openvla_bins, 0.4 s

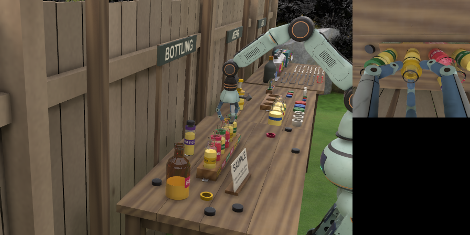R 252 8 2008, 0 94 34, -76 22 -61, 42, tips 0 -29 146, 25 14 146, -25 14 146. Base. Camera 743, 4 -95 -30

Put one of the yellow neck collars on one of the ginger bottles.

128 131 129 128 128 128 48 128 128 128 128 128 128 128 128 128 128 128 128
